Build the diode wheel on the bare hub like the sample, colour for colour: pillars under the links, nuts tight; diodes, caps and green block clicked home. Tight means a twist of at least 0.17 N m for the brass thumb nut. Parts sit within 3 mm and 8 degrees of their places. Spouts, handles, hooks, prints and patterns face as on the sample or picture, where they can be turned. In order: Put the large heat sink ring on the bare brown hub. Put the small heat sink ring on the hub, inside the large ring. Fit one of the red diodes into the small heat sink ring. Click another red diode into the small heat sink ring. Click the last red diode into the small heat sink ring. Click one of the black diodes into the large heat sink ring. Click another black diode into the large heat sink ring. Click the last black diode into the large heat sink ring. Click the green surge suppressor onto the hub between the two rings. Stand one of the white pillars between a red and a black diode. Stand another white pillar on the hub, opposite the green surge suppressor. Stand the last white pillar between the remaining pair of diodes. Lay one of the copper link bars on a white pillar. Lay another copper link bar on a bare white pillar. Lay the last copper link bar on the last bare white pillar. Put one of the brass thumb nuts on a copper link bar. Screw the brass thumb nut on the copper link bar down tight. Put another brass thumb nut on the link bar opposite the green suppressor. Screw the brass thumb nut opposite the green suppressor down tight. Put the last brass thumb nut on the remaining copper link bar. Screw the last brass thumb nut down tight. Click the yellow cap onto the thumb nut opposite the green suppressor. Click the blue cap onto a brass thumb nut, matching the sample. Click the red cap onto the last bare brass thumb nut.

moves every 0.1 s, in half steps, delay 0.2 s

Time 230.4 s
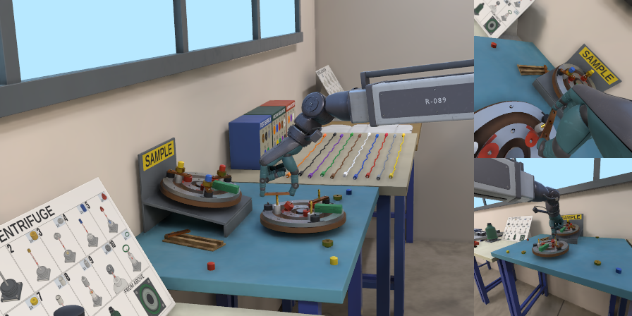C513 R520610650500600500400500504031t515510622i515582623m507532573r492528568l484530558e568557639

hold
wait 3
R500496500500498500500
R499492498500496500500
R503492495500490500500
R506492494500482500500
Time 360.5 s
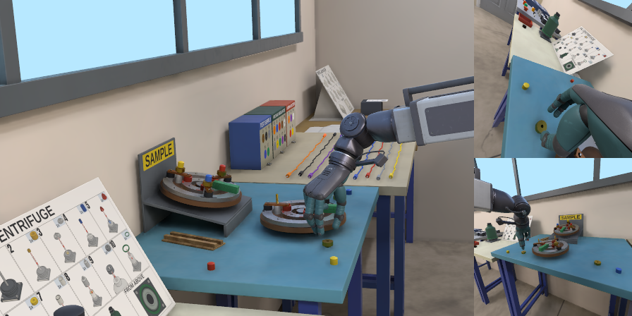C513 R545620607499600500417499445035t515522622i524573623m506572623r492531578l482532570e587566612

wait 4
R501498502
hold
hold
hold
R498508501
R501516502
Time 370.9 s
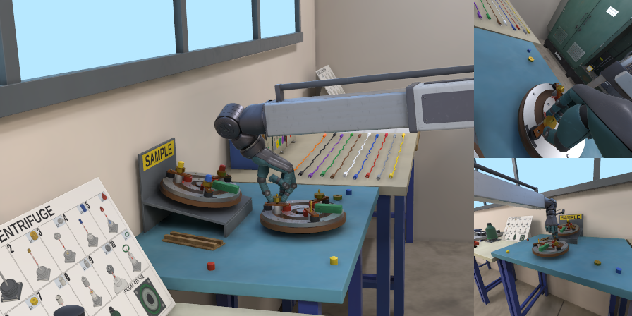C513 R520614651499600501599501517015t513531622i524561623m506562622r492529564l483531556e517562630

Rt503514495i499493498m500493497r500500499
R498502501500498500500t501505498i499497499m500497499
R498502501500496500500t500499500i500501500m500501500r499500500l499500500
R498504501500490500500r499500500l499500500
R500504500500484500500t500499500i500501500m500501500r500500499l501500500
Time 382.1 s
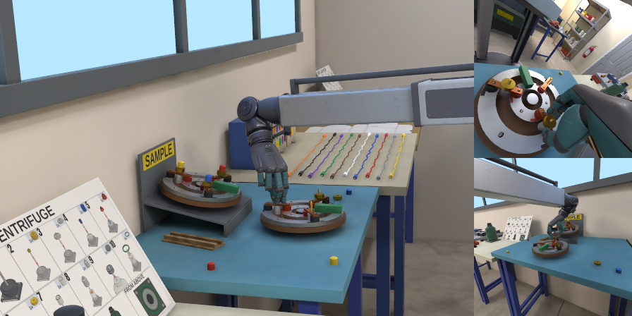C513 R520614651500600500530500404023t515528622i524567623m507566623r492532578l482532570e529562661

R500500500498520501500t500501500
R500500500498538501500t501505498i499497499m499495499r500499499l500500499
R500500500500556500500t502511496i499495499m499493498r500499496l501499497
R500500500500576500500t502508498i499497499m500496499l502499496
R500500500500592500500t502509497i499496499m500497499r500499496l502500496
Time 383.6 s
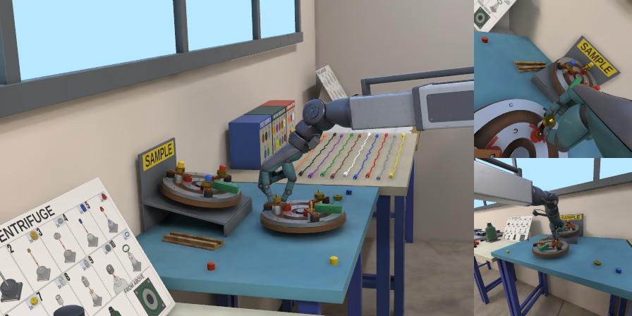C513 R520614651501600499402501522016t513532621i524563623m507562622r492528567l483530558e568561636

R497500499503600501500
R496500499502602499500i498492498r499501497
R496500499501602497500
R496500501501602497500
R496500501501602497500
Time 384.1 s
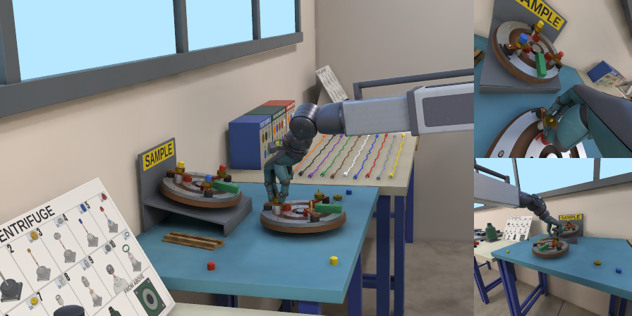C513 R521614651499600498462501592016t514532621i524564623m506562622r492529565l483531557e559561617

R496500501501602497500
R496500501501602497500
R497500503501602497500
R497498503499602498500
R497498503499600498500
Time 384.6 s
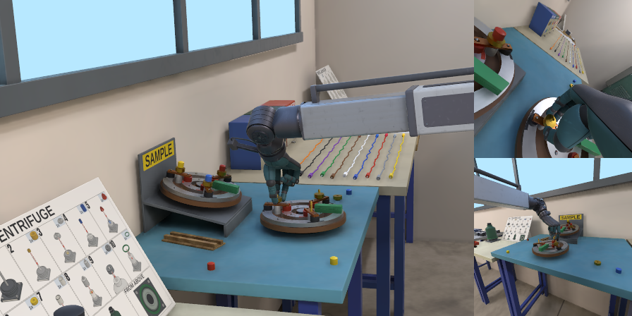C513 R520614650498600500553501585016t514532621i524564623m506561622r492529564l483531557e535562615

R497500503499590496500
R497498503497576497500
R497498505497546499500
hold
hold
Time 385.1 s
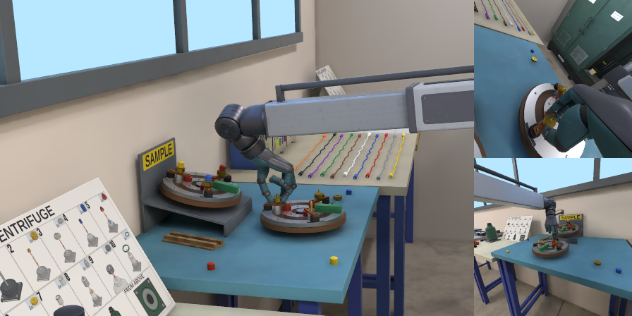C513 R520614650499600500598501520016t514532621i524564623m506562623r492529564l483531557e517562629

R499500503500498500500t504512496i499494498m500495497r500500499
R499500503500494500500t501504499i500498499m500498499l501500500
R499498503499490498500t500499500i500501500m500501500r499500500l499500500
R499498503499484498500r499500500l500500501
R499500503500470500500t500499500i500501500m500501500r500500499l500500501
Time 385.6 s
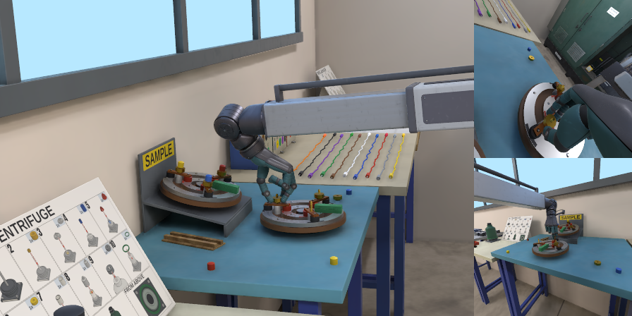C513 R520614650499600500598501519017t514532621i524564622m506562622r492529564l483531557e516562631

R501500502500452500500m500501500r501500500l501500500
R501500502500428500500t500497500i500503500m500503500
R501500502500408500500t501495500i500504500m500506500r500500503l500500502
R500498500501400502500t501495500m501506500r499501507l500500509
R500498500503396501500t501497500m501503500r499501505l500500506
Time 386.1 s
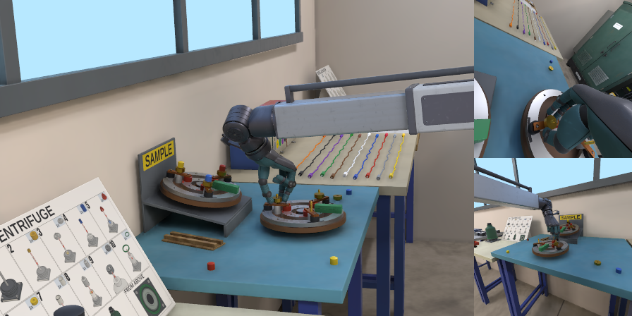C513 R520614651500600499579501561024t514528622i524567623m506566623r492529565l483531557e522562623

R500498500503396501500t501500500l500501509
R500498500501396502500r500501503
R500500500501396502500r500501503l500501506
R500500500501396502500r500501503
R500500500501398502500r500501503
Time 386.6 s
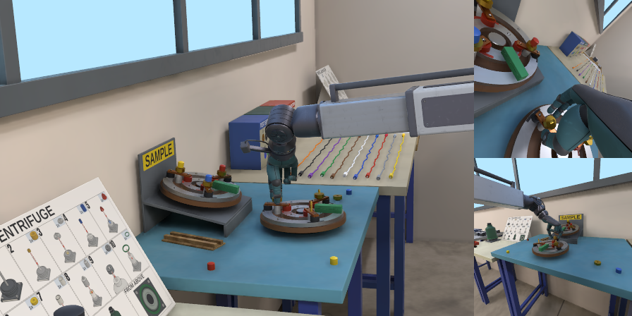C513 R520614651500600499493501600030t515525622i524570623m507570623r492530574l482531567e545561613

R500500500499398503500l501501502
R501500502499396503500r500500502
R501498504499396503500
R499500503499396503500
R499500503499396503500
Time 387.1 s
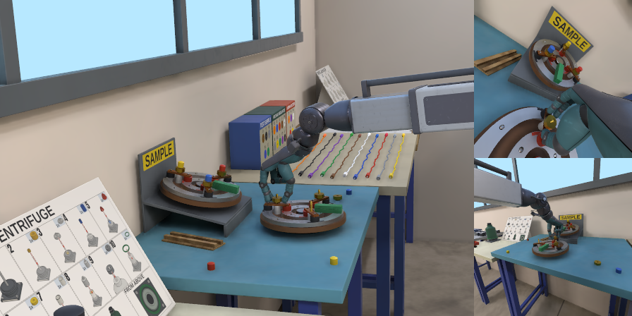C513 R520614650501600500414501550030t515525622i524570623m507570623r492531578l482532570e565561624

R499500503498398501500
R497502503498398501500t498499500
R496500501496394501500t499499501
R498500501496396499500m500502501
R498498501497396499500
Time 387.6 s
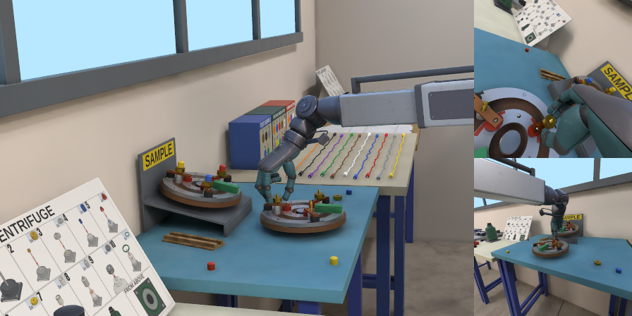C513 R520614651500600501410501457029t515525621i524570623m506569622r492531578l482532570e564561647

R498498501497396499500
R498500501497396499500
R498500501497398499500
R498498501499408496500
R498498501499424496500
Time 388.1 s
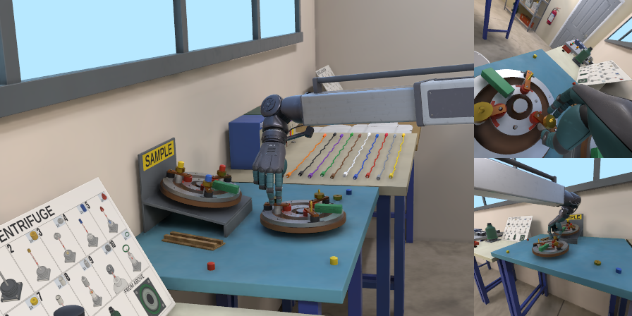C513 R520614651498600501485500401031t515524622i524570623m506570623r492531578l482532570e543562662

R498498501499454498500
R500498500499484498500
hold
hold
R498500501499502498500t500503500i500501501m500498500
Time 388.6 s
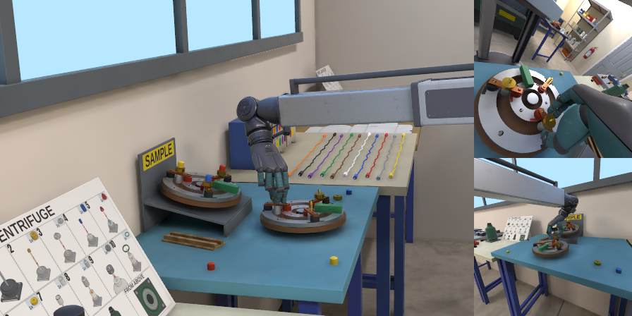C513 R520614651499600500531500405031t515524622i524570623m506570623r492531578l482532570e528562661

R498500501500504500500t500507500i500498501m500494500
R500500500500506500500i500495500
R500500500500508500500t500506500i500492500m500494500
R500500500500512500500t500503500i500491499m500494500
R500500500500520500500t500500499i500498500m500494500
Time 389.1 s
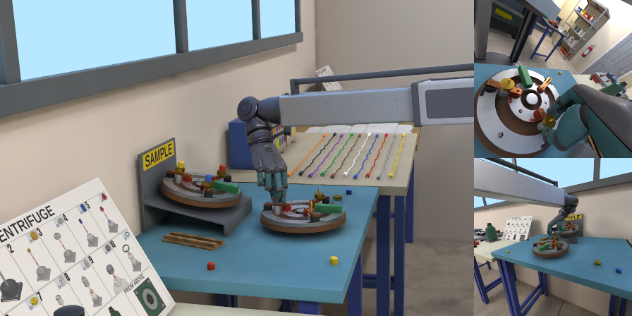C513 R520614651500600500528500404021t515530623i524567623m506565623r492531578l482532570e529562661

R500500500500538500500t501508497i499497499m500497498r500500499
R499502503500556500500t502516495i499494499m499495497r500499496l501500497
R501502502500576500500t504521492i498491498m499492496l502499496
R500500500501594502500t504519493r500499496
R502500499501600502500t504519493i498490497m500491496r500499496l501499496
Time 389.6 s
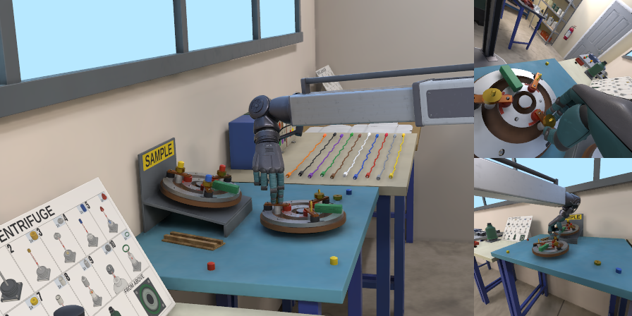C513 R520614651500600500500500400017t514531622i524564623m506562623r492531577l482532569e536562663

R501500497499602503500r500499496l501499496
R499502498501602502500r500499496l501499496
R499500498500602500500i499491498m500492497r500499496l501500496
R499500498501602502500r500499496
R499500498501602502500t505519493r500499496l500500498
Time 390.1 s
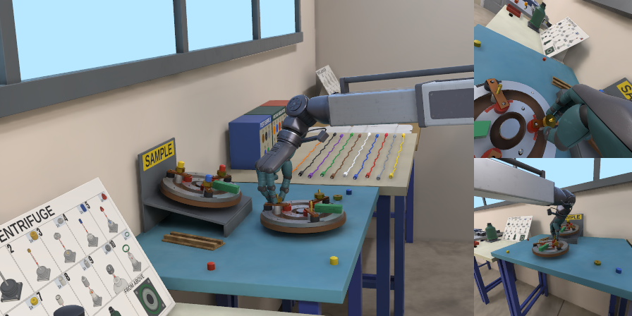C513 R520614651501600500415501447015t513532622i523563623m506561622r492529571l484530562e558562654

R499500498503602501500r500499496l500500498
R497502499502602499500
R497500497502602499500r500500497l500501499
R497500497503602501500
R495502497503602501500
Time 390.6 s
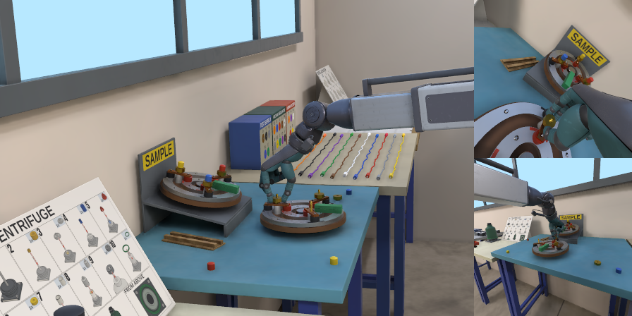C513 R520614651501600498408502540015t514532622i524563623m507562623r492528566l483530558e567561632

R496500499502602499500t506519493r500501497l501500500
R496500499502602499500
R496500499502602499500
R494500502501602497500
R494500502501600497500
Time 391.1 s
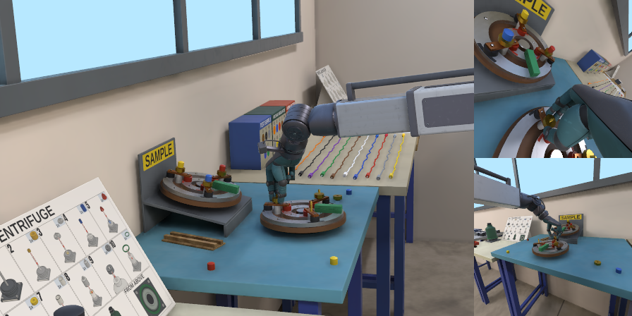C513 R521614651499600498480501598015t514532622i524563623m507562623r493529564l483531557e555561615

R494500502501602497500
R495500504499602498500
R495500504499602498500
R497500503499600498500
R497500503499592498500
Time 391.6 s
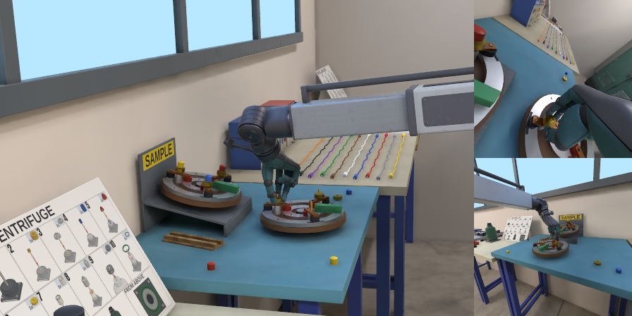C513 R520614650498600499568502573016t514532622i524563623m507562623r493529564l483531557e530562617

R497500503499576498500
R497500505499544498500
hold
hold
Rt505515495i499492498m499493497
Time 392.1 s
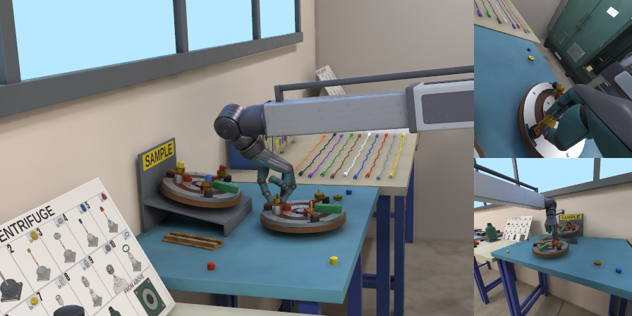C513 R520614650499600500598501518016t514532622i524563623m507562623r493529564l483531557e516562630

R499500504500496500500t502505498i499497499m500498499r500500499
R499500504500490500500t500499500i500501500m500501500r500500501
R499500504499484498500r499500500
R499500503499470498500i500501500m500501500r500500499
R499500503500452500500t501500500i500501500m500501500r500500499
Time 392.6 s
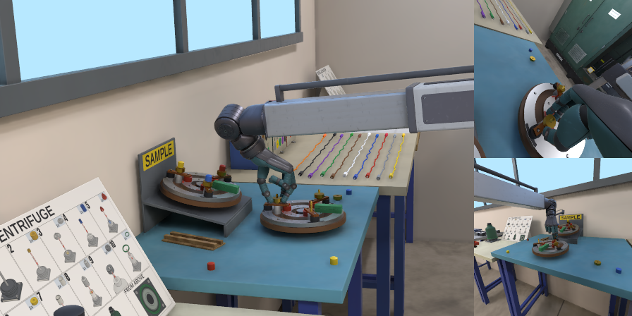C513 R520614650499600500598501521018t514531622i524564623m506563623r493529565l483531557e517562630

R499500503500428500500t501497500i500503500m500503500
R500500500500408500500t501494500i500505500m500506500r500500503l500500502
R499498498501400502500i500503500m500505499r499501506l499500505
R500498500501396502500t500498500m500502500l499501510
R501498502500396500500t500501500l500501506
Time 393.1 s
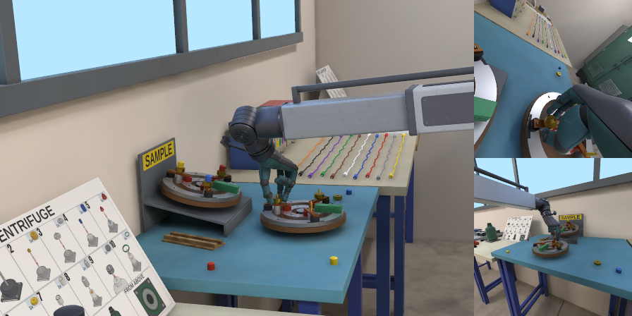C513 R520614651500600499573501569025t514527622i524568623m506567623r493529565l483531557e525562620

R501500502501396502500r500501503
R500500500501396502500r500501503l500501502
R499498498501396502500r499501503
R500500500501398502500r499501503l500501502
R501500502499398503500r500501503l500501502
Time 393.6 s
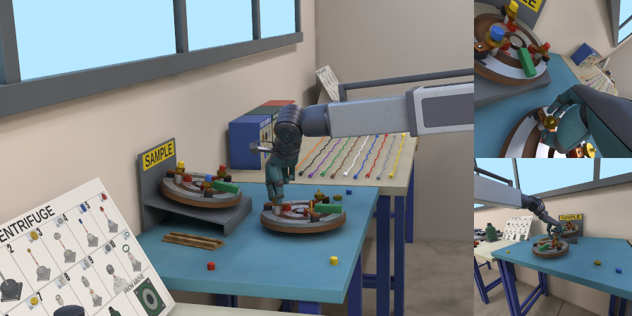C513 R520614650501600499474501596028t515526622i524569623m506569623r492531574l482532566e550561614

R501500502499398503500l500501502
R501500502499398503500r500500502l500500504
R501500502499396503500
R499500504499396503500l500500501
R498500507497396503500l500500501
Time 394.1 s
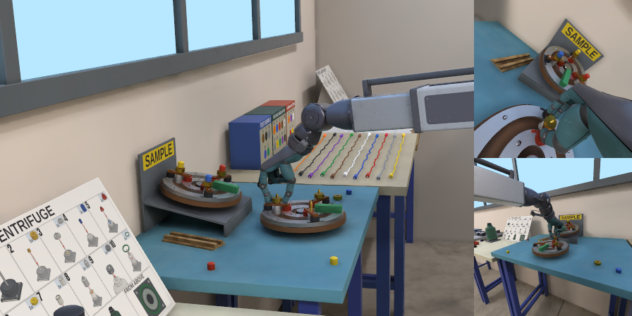C513 R520614650501600500406501533028t519526622i524569623m506569623r491532578l482532570e567561628

R498500507496396501500t490500500m500501500
R498502507498396501500t487498500
R497502505498394501500t491496500
R499500503497394499500t499499500
R498498501497396499500t503500500
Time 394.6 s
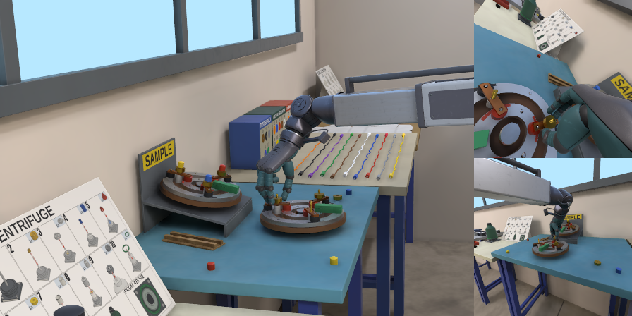C513 R520614651500600501420500440028t513527622i524569623m506569623r491531578l482532571e561561651

R498498501497396499500
R498498501497398497500
R498498501499408496500
R498498501499424498500
R497498499499454498500
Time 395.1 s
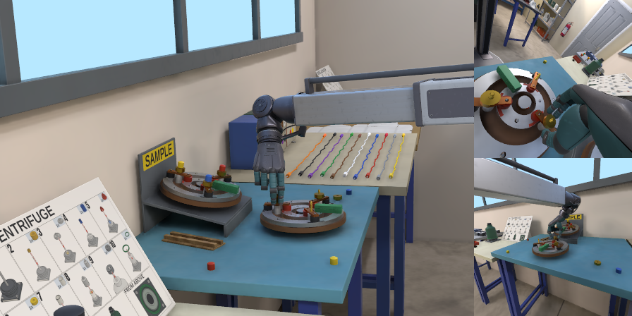C513 R520614651499600500503500400028t515526622i524569623m506569623r491531578l481532571e538562663

hold
hold
hold
R500500500499502498500t500503500i500496500m500496500
R500500500500504500500t500505500i500495500m500495500
R501500502500506500500t500505500i500495500m500495500
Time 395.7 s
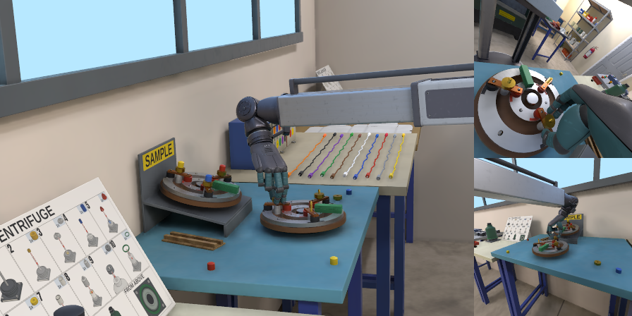C513 R520614651499600500531500405028t515526622i524569623m506569623r491531578l481532571e528562661

R501500502500508500500t500504500i500495500m500495500
R500500500500514500500t500502500i500499500m500495500
R500500500500520500500t501502499i499497499m500498499
R500500500500536500500t502510497i499494499m500496498r500499497l501500498
R498502501500556500500t502514495i499493498m500494497r500499496l502499496
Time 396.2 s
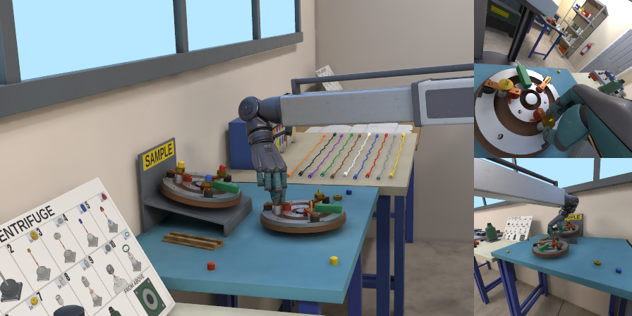C513 R520614651500600500524500403019t514530622i524565623m506563624r491531578l481532571e530562662

R501502502498578501500t503514495r500499496
R500500500499592503500t503515495i498492498m499493497r500499496l502499496
R500500500501600502500t503516494i498491498r500499496l502499496
R500500500500602500500t504517494m500492497r500499496l501499496
R499500498500602500500m500493497r500499496l501499496
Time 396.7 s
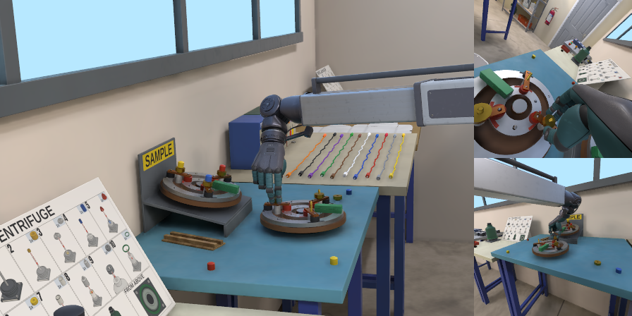C513 R520614651500600500466500406016t514532621i524563623m506562623r492530575l483531566e545562662

R499502498501602502500r500499496l501500497
R499500498503602501500r500499496l501500497
R499500498503602501500r500499496
R499502498503602501500
R499500498501602502500r500500496l500501499
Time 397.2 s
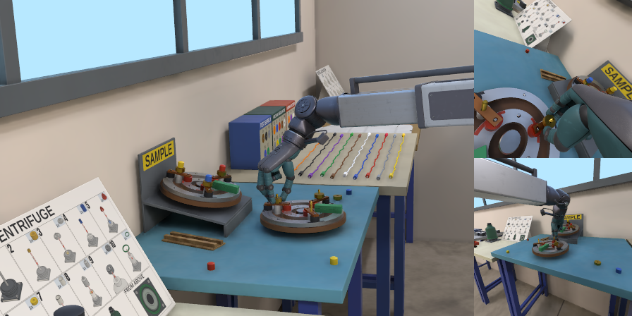C513 R520614651501600499403501474016t514531622i524563623m506561622r492529569l484530560e564561646

R497500499503602501500
R497502497502600499500
R497500497502600499500
R496500499502602499500r500500497
R496500499502602499500
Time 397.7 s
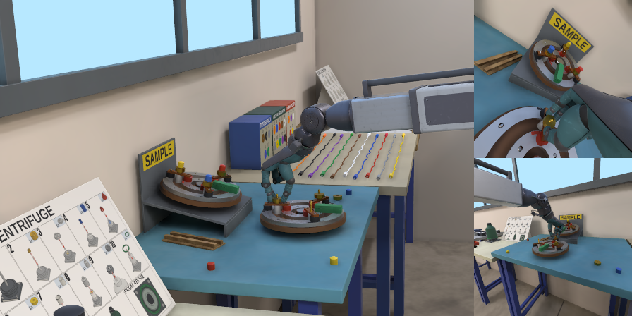C513 R520614651500600499418501557016t514532622i524563623m506562622r492528566l483531557e565561623

R496500501502602499500
R496500501501602497500
R496500501501602497500
R494500502501602497500
R494500502499602496500
